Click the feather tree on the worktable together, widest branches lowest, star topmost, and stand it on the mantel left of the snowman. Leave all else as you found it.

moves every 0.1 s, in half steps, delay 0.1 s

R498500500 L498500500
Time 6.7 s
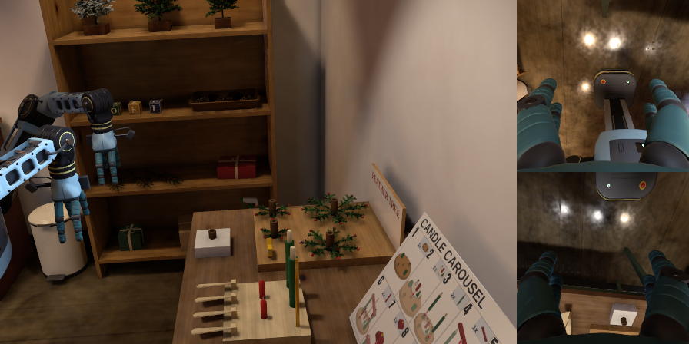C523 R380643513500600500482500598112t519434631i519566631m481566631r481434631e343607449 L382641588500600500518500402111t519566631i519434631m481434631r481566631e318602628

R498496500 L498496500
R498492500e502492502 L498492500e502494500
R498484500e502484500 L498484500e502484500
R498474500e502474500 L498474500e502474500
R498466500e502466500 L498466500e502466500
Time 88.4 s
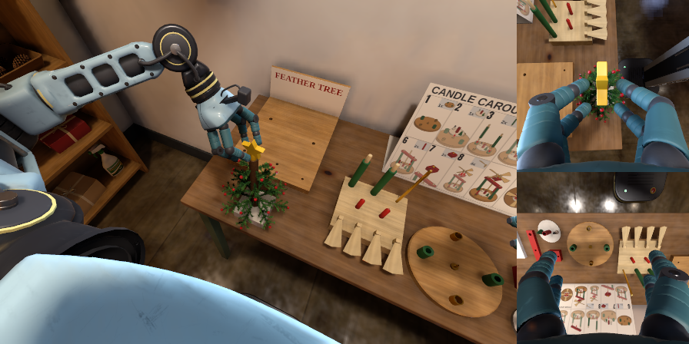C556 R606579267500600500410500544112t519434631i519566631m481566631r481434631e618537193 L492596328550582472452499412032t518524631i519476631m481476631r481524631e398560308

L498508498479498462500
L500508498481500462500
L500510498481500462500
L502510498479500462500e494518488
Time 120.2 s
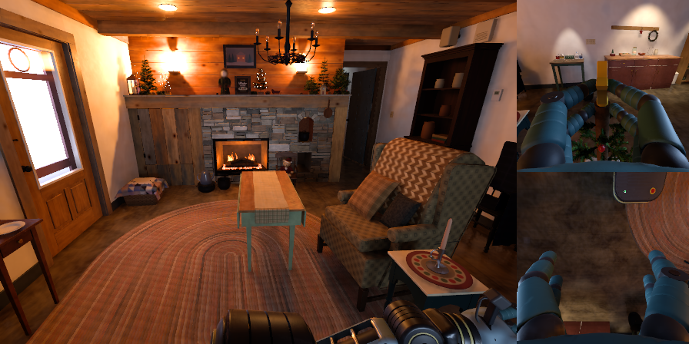C518 R582595159500600500494500600112t519434631i519566631m481566631r481434631e528547115 L617594312599500488488500401005t518510631i519488630m481484630r481515631e492629321

Li501526485m501525488r501476488 B498513500
Li501526485m501525488r501476488 B498512500
Li501526485m501525488r501476488 B498512500
Li501526485m501525488r501476488 B498511500
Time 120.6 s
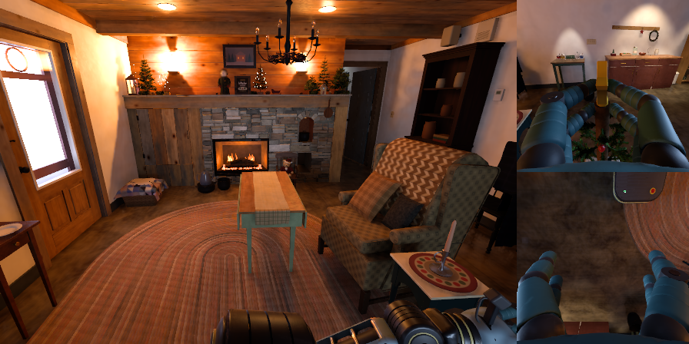C518 R582595159499600500494500600112t519434631i519566631m481566631r481434631e528547115 L617594312599500488488500401005t518510631i519488630m481484630r481515631e492629321

Li501526485m501525488r501476488 B498511499
Li501526485m501525488r501476488 B499512499
Li501526485m501525488r501476488 B499512499
Li501526485m501525488r501476488 B498512499
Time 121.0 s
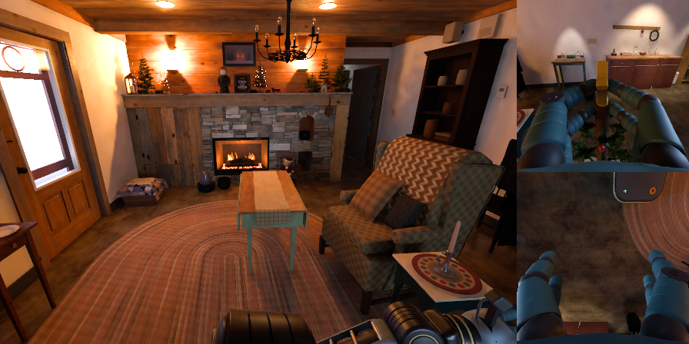C519 R581595157499600500494500600112t519434631i519566631m481566631r481434631e524549112 L616595310599501488488499401005t518510631i519488630m481484630r481515631e490629318

R494502496 L492502496i501526485m501525488r501476488 B498512499
Li501526485m501525488r501476488 B499512500
L498500490i501526485m501525488r501476488 B499510501
R506510488 L504502488i501526485m501525488r501476488 B499508501
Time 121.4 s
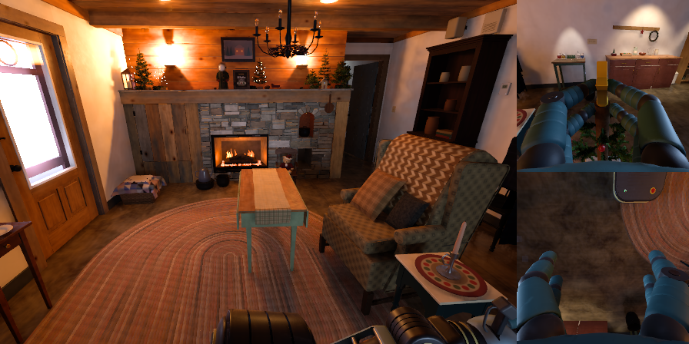C520 R581594152500600500494500600112t519434631i519566631m481566631r481434631e524552104 L616595305599500488488499401005t518510631i519488630m481484630r481515631e492631309

L506498486i501526485m501525488r501476488 B499505501
L502496488500500498500i501526485m501525488r501476488 B499503501
Li501526485m501525488r501476488 B499502500
Li501526485m501525488r502476488 B499502500
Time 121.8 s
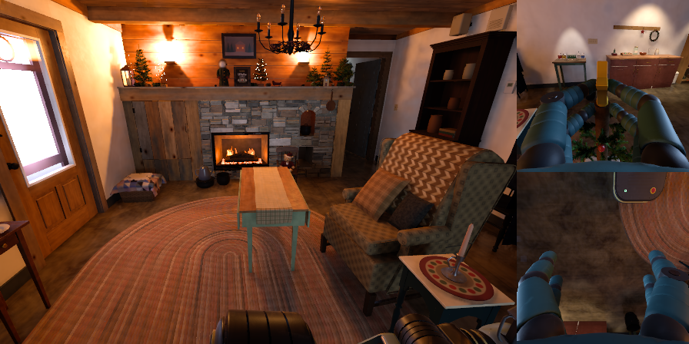C520 R583595148500600500494500600112t519434631i519566631m481566631r481434631e523554100 L617595301599500488488499401005t518510631i519488630m481484630r481515631e495632303

Li501526485m501525488r502476488 B499502500
L498502504i501526485m501525488r502476488 B499502500
Li501526485m501525488r502476488 B500502499
Li501526485m501525488r502476488
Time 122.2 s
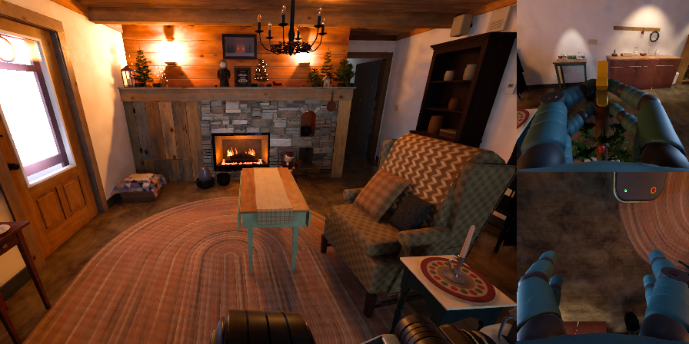C520 R583595148500600500494500600112t519434631i519566631m481566631r481434631e524554101 L618595301599500488488499401005t518510631i519488630m481484630r481515631e495632303

Li501526485m501525488r502476488 B500501500
Li501526485m501525488r502476488
Li501526485m502525488r502476488
Li501526485m502525488r502476488
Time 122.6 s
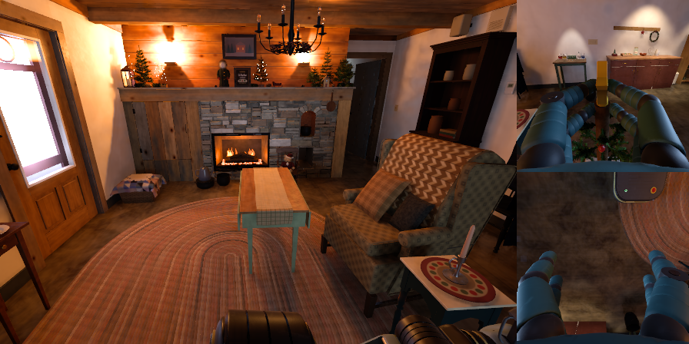C520 R583595148500600500494500600112t519434631i519566631m481566631r481434631e524554101 L618595301599500488488499401005t518510631i519488630m481484630r481515631e495632304

Li501526485m502525488r502476488
L498500500i501526485m502525488r502476488
Li501526485m502525488r502476488
Li501526485m502525488r502476488
Li501526485m502525488r502476488
Li501526484m502525488r502476488
Li501526484m502525488r502476488
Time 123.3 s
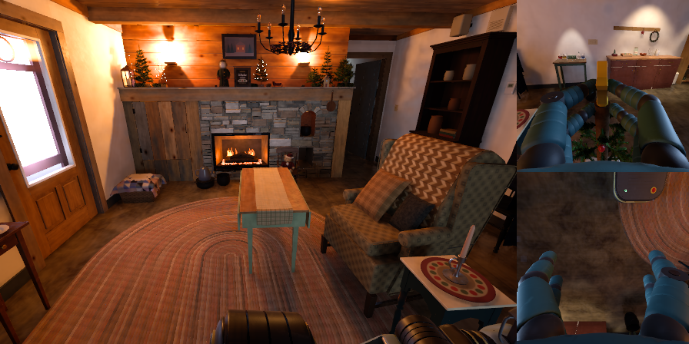C520 R583595148500600500494500600112t519434631i519566631m481566631r481434631e524554101 L618595301599500488488499401005t518510631i519488630m481484630r481515631e495632304

Li501526485m502525488r502476488
Li501526485m502525488r502476488
Li501526485m502525488r502476488
Li501526484m502525488r502476488
Li501526484m502525488r502476488 B499504500
Li501526485m502525488r502476488 B497509500
Li502526485m502525488r502476488 B495514500
Li502526485m502525488r502476488 B494518501
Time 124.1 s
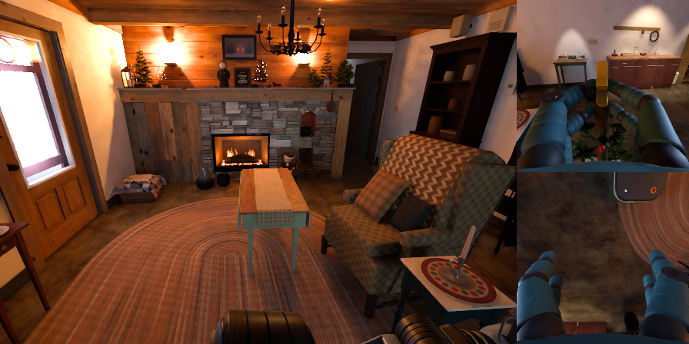C520 R583596148500600500494500600112t519434631i519566631m481566631r481434631e523554102 L618595301599500488488500401005t518510631i519488630m481484630r481515631e494632305

Li502526484m502525488r502476488 B492523501
Li502526484m502525488r502476488 B491528501
Li502526484m502525488r502476488 B489533500
Lt499485493i502526485m502525488r502476488 B488537501
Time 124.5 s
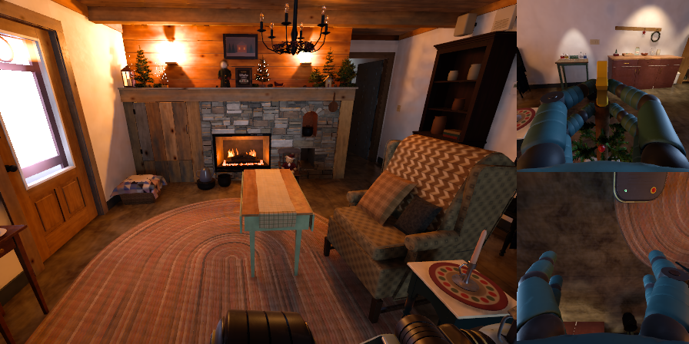C520 R583595148500600500494500600112t519434631i519566631m481566631r481434631e524554102 L618595301599500488488499401005t518510631i519488630m481484630r481515631e495632304

Li502526485m502525488r502476488 B486541501
Li502526485m502525488r502476488 B485545501
Li502526484m502525488r502476488 B484548501
Li501526485m502525488r502476488 B483552501
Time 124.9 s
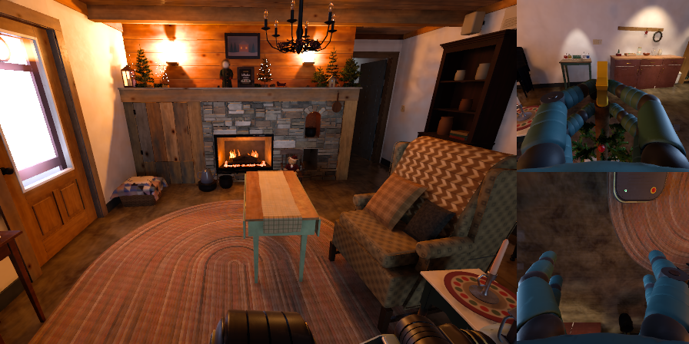C520 R583595148500600500494500600112t519434631i519566631m481566631r481434631e524554102 L618595301599500488488499401005t518510631i519488630m481484630r481515631e495632304

Lt500485493i501526485m501525488r501476488 B482556502
Li501526485m501525488r501476488 B480559502
Li501526485m501525488r501476488 B479561502
Li501526485m501525488r501476488 B479563501
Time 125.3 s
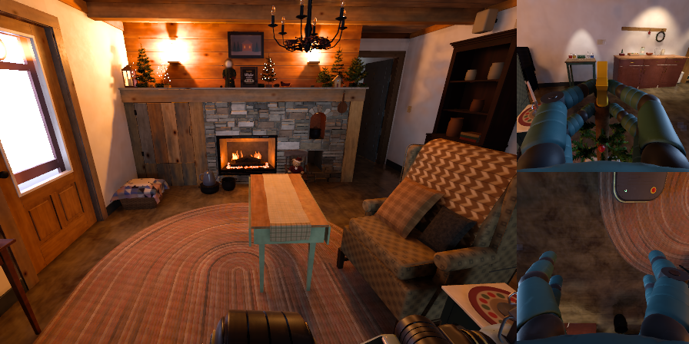C520 R583595148500600500494500600112t519434631i519566631m481566631r481434631e524554102 L618595301599500488488499401005t518510631i519488630m481484630r481515631e495632304

Li501526485m501525488r501476488 B479565501
Li501526485m501525488r501476488 B478567501
Li501526485m501525488r501476488 B477569502
Li501526485m501525488r501476488 B476570502
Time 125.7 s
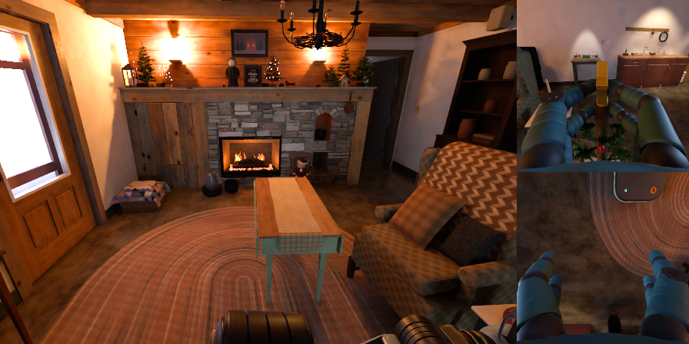C520 R583595148500600500494500600112t519434631i519566631m481566631r481434631e524554101 L618595301599500488488499401006t518510631i519488630m481484630r481515631e495632304

Li501526485m501525488r501476488 B476571502
Li501526485m501525488r501476488 B476571502
Li501526485m501525488r501476488 B477571502
Li501526485m501525488r501476488 B477570501
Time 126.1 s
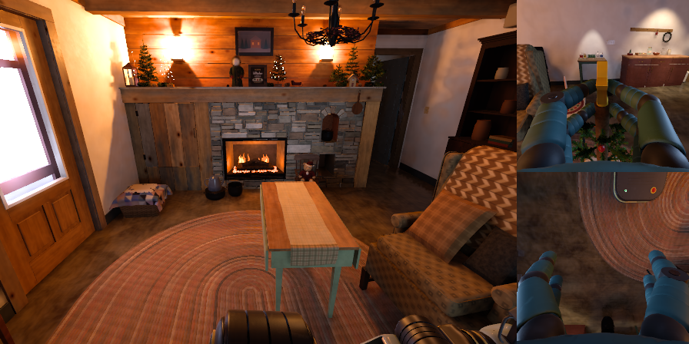C520 R583595148500600500494500600112t519434631i519566631m481566631r481434631e524554101 L618595301599500488488499401006t518510631i519488630m481484630r481515631e495632303

Li501526485m501525488r501476488 B477569501
B477568502
B477568502
B478566502
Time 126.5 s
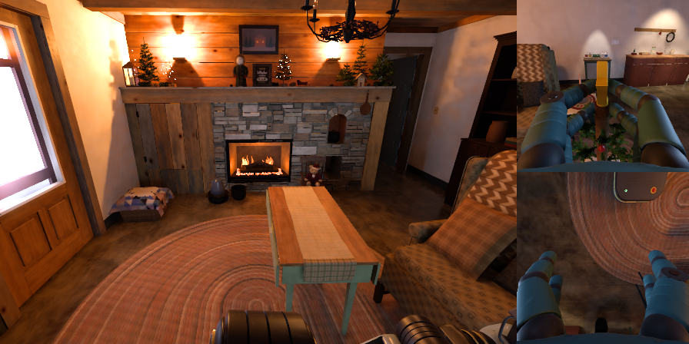C520 R583595148500600500494500600112t519434631i519566631m481566631r481434631e524554101 L618595301599500488488499401006t518510631i519488630m481484630r481515631e495632303

B479563501
B480561501
B481559501
B481556502
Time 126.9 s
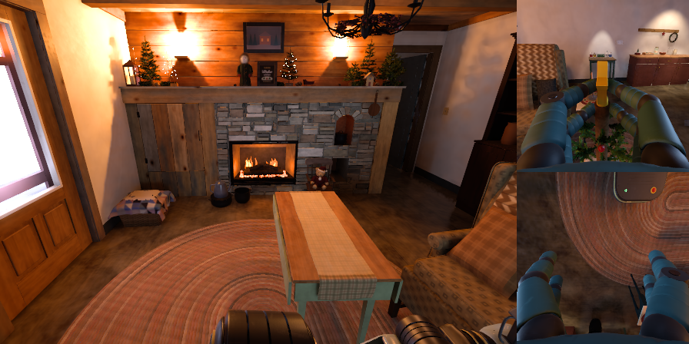C520 R583595148500600500494500600112t519434631i519566631m481566631r481434631e524554101 L618595301599500488488499401006t518510631i519488630m481484630r481515631e495632303

B482552502
B484548501
B485545501
B486541501
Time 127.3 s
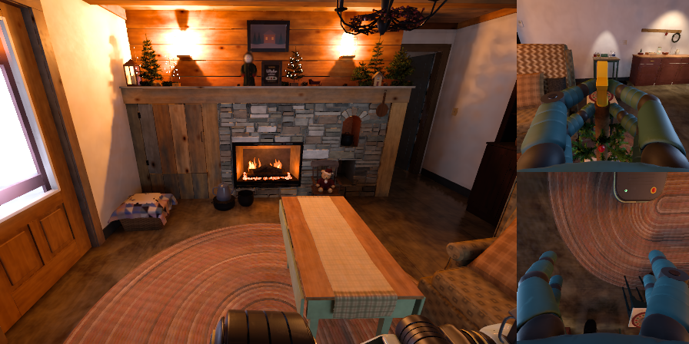C520 R583595148500600500494500600112t519434631i519566631m481566631r481434631e524554100 L618595301599500488488499401006t518510631i519488630m481484630r481515631e495632303

B488537501
B490532501
B491528501
B492523500
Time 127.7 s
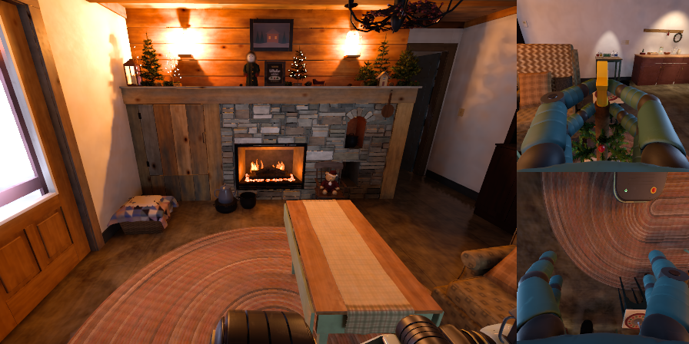C520 R583595148500600500494500600112t519434631i519566631m481566631r481434631e524554100 L618595301599500488488499401006t518510631i519488630m481484630r481515631e495632303

B494518500
B496513500
B497509500
hold
